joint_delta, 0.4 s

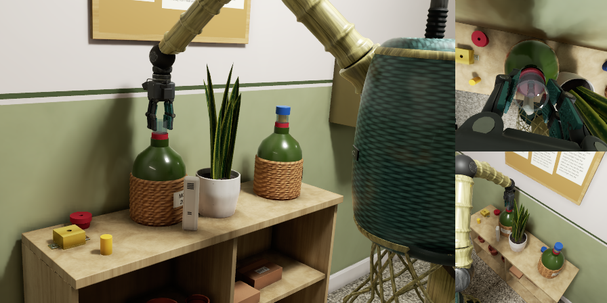R joints 137 2 -27 94 23 -48 15, 763 -472 341, 1 0 -100, -79 -61 -1, 48. Torso joints 797. Camera 489 1202 667, 2 -97 -24, -100 -3 5

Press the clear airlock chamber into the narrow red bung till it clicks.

R481507506497503516498491 T499
